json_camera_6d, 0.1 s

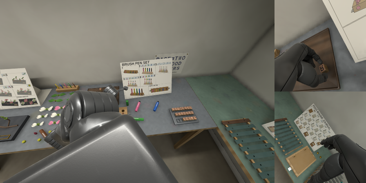R 605 255 28, 0 66 75, 84 -41 36, 96, tips 15 -12 123, 21 106 124, 4 106 125, -13 107 122, -28 104 102. L -189 56 807, 0 66 75, 39 69 -61, 15, tips 15 -26 124, 15 -68 125, 7 -44 74, -10 -40 66, -22 -39 59. Base. Head 57 48. Camera 671, 0 -66 -75
{"right": {"position": [0.605, 0.255, 0.028], "rotation": [-0.550, -0.625, 0.554, 0.835, -0.413, 0.362], "gripper": 0.096, "thumb": [0.015, -0.012, 0.123], "index": [0.021, 0.106, 0.124], "middle": [0.004, 0.106, 0.125], "ring": [-0.013, 0.107, 0.122], "little": [-0.028, 0.104, 0.102]}, "left": {"position": [-0.189, 0.056, 0.807], "rotation": [0.919, -0.295, 0.262, 0.395, 0.686, -0.611], "gripper": 0.015, "thumb": [0.015, -0.026, 0.124], "index": [0.015, -0.068, 0.125], "middle": [0.007, -0.044, 0.074], "ring": [-0.010, -0.040, 0.066], "little": [-0.022, -0.039, 0.059]}, "base": [0.000, 0.000, 0.000], "head": [0.987, 0.845]}

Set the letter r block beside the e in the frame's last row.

{"right": {"position": [0.605, 0.255, 0.028], "rotation": [-0.550, -0.625, 0.554, 0.835, -0.413, 0.363], "gripper": 0.096, "thumb": [0.015, -0.012, 0.123], "index": [0.021, 0.106, 0.124], "middle": [0.004, 0.106, 0.125], "ring": [-0.013, 0.107, 0.122], "little": [-0.028, 0.104, 0.102]}, "left": {"position": [-0.189, 0.058, 0.809], "rotation": [0.919, -0.296, 0.261, 0.395, 0.686, -0.610], "gripper": 0.015, "thumb": [0.015, -0.026, 0.124], "index": [0.015, -0.068, 0.125], "middle": [0.007, -0.044, 0.073], "ring": [-0.010, -0.041, 0.065], "little": [-0.021, -0.039, 0.059]}, "base": [0.000, 0.000, 0.000], "head": [0.986, 0.845]}
